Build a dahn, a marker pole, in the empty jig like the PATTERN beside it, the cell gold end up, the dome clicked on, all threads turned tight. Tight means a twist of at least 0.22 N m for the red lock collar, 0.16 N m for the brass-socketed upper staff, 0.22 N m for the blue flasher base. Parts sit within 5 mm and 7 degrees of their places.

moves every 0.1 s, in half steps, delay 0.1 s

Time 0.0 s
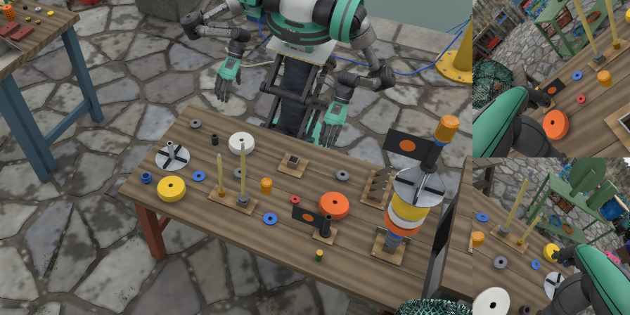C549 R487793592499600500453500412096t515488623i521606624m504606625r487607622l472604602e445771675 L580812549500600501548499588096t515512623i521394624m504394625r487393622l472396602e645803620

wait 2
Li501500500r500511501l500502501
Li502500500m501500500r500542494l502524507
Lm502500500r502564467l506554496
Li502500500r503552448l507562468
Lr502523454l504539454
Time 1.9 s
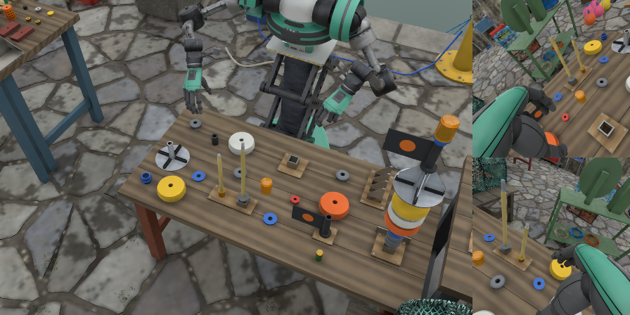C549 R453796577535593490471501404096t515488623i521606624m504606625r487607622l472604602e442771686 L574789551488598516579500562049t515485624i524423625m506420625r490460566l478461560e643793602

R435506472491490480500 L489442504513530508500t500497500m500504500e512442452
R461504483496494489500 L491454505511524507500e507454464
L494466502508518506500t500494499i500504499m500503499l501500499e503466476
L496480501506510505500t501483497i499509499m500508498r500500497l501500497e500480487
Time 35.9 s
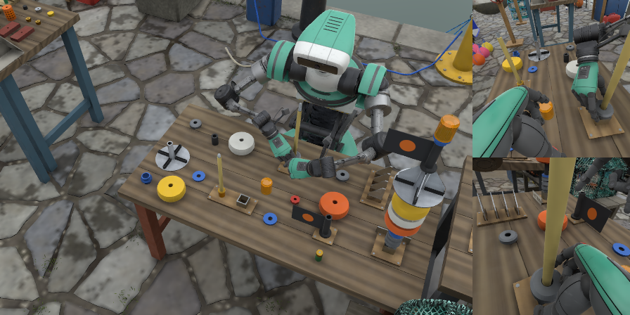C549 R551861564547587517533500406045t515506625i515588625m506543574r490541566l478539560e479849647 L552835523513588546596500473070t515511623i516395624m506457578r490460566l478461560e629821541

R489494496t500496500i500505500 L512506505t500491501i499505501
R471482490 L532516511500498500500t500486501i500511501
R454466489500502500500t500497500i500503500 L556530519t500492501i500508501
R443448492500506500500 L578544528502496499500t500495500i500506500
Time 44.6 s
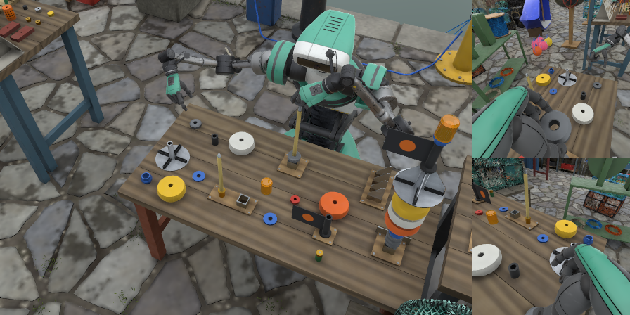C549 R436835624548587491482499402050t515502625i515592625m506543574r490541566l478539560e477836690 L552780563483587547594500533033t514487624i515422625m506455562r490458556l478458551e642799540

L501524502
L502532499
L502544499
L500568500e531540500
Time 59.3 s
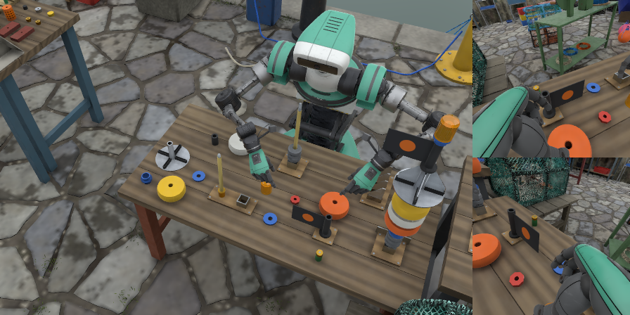C549 R525851519548588498495501400044t515506625i515587626m506544574r490540566l479539559e484837620 L595835503458587525551500586045t515495625i515412625m506456574r490460566l479461559e692816563

R474562410499518503500
R475558421499514503500
R479546439499510503500
R484534459497508504500
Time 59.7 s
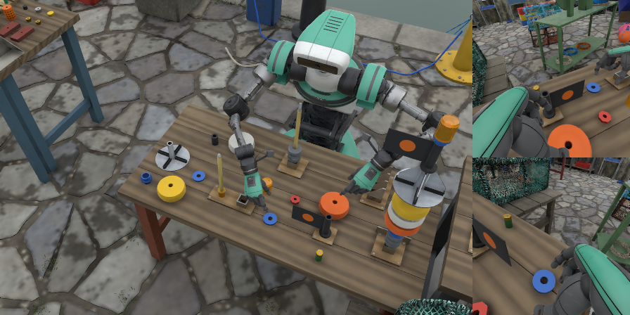C549 R519863501546589494484501401044t515506625i515587626m506544574r490540566l479539559e494837610 L595835503458587525551500586045t515495625i515412625m506456574r490460566l479461559e692816563

R492518479
R499506494
hold
hold
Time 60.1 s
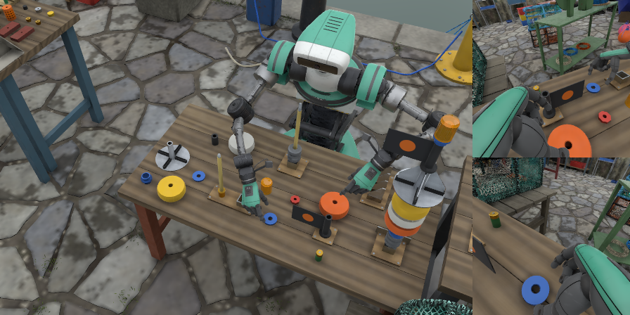C549 R518867497545589492482500402044t515506625i515587626m506544574r490540566l479539559e495837608 L595835503458587525552500586045t515495625i515412625m506456574r490460566l479461559e692816563

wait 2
Rt500498500i500503500
Rt500492500i500509500
Rt500486499i500514499
Rt500486499i500514498
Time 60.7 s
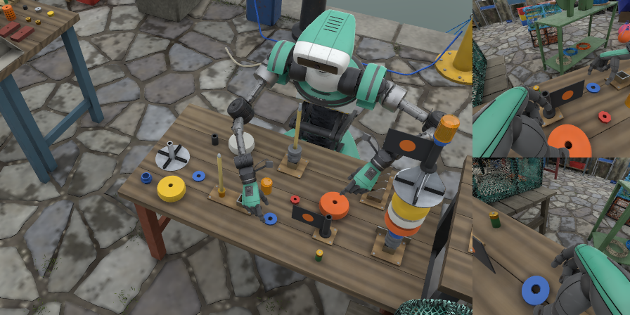C549 R518867497544589491482500402048t515504625i515591626m506544574r490540566l479539559e495837608 L595835503458587525552500586045t515495625i515412625m506456574r490460566l479461559e692816563

Rt500489498
Rt500494499i500505499
hold
hold
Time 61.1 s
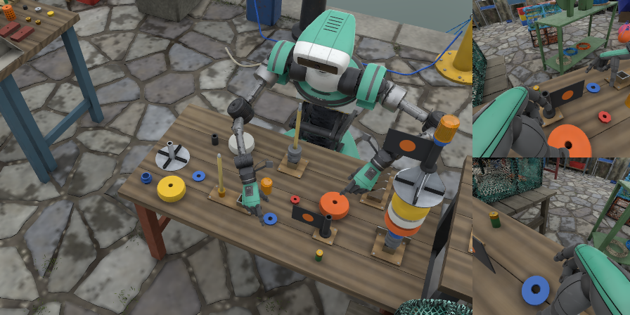C549 R518867497544589491482500402071t515488623i515606624m506544574r490540566l479539559e495837608 L595835503458587525552500586045t515495625i515412625m506456574r490460566l479461559e692816563

R500502500t500507501i500497501
R502506499t500513501i500493501
R504508500t500515500i500488501
R504508500t500512495i500489500
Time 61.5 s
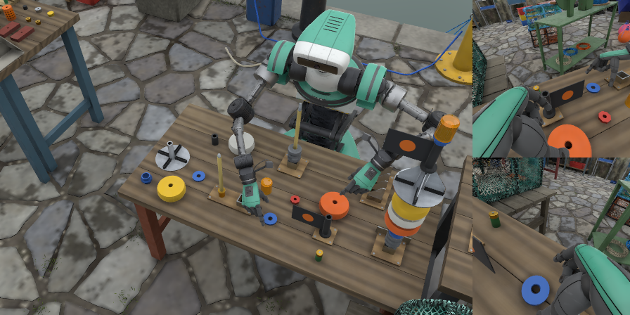C549 R518867496544589491482500402063t515494624i515601625m506544574r490540566l479539559e496837608 L595835503458587525552500586045t515495625i515412625m506456574r490460566l479461559e692816563

R503508501t500506497
R503508501t500504496i500496495
R503508501t500506498i500498500m500500499r500500499l500500499
R504508500t500501498i500500498m500500501r500500501l500500501
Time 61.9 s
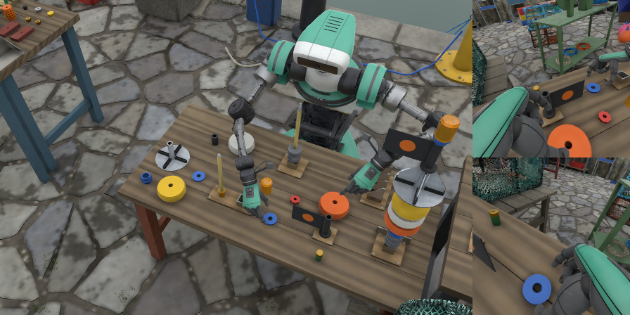C549 R518869496544589491482499402045t515506621i515589625m506544574r490540566l479539559e496838608 L595835503458587525552500586045t515495625i515412625m506456574r490460566l479461559e692816563

R504508500t500502499i500498500r500500501l500500501
R504508500t500504499i501493499m500500499r500500499l500500499
R504508500t500499499i500499498m500499500r500500499l500500499
R506508499502500499500t498497500i500501496m500500501r499500500
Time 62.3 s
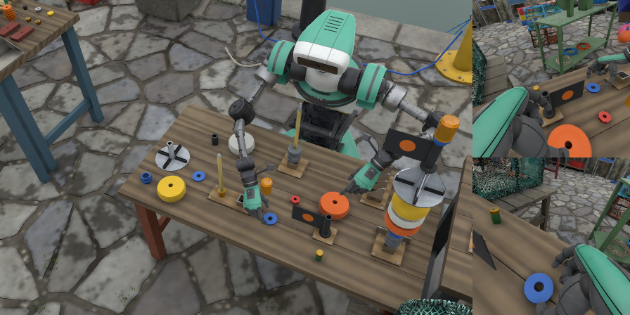C549 R519871496544589491482500402040t515510619i515586623m506544574r490540566l479539560e497839608 L595835503458587525552500586045t515495625i515412625m506456574r490460566l479461559e692816563

R514516497m500500501r500500501l500500501
R521524497t499498500i500501498
R519528497t501499500
R513528498t501500500
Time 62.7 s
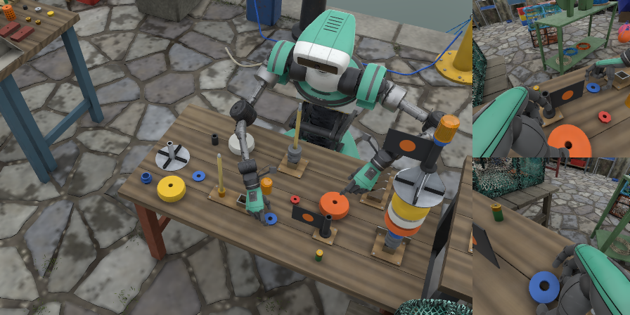C549 R522875496545589492482501402043t514507619i515586619m506543575r490540566l478539560e498840608 L595835503458587525551500586045t515495625i515412625m506456574r490460566l479461559e692816563

R508528498t501500500
R503526501t500503497i500497496
R503528501t499506492i500495492
R503528501
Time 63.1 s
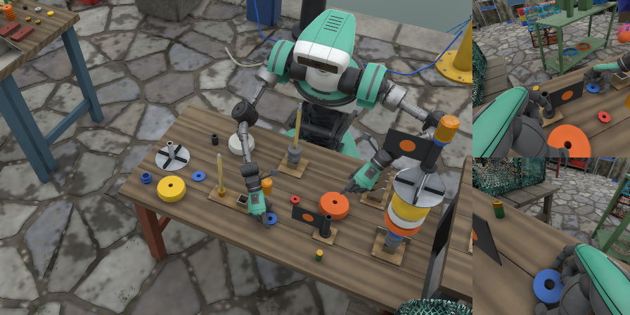C549 R524878496545589492482500402042t517508617i515585617m506544574r490540566l478539560e500841607 L595835504458587525552500586045t515495625i515412625m506456574r490460566l479461559e692816563

R500524500t498506493i500495493
Rt499505495i501494496
Rt499505496i500494497
R498512501500502500500t498501502i500498501
